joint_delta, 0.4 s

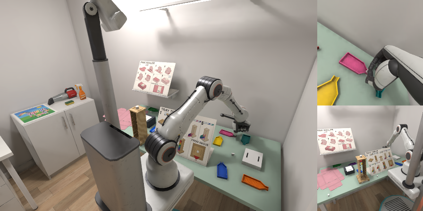R joints 15 47 85 34 18 -57, 789 -136 820, -1 -1 -100, 100 4 -1, 0, tips 24 56 154, 27 73 156, 9 62 97, -14 58 86, -31 57 78. Torso joints 527. Base. Camera -324 -359 1561, 66 62 -42, 66 -75 -5

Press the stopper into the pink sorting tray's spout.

R501520496536488466500t504524486i505479486m500500500r499501499l500500500
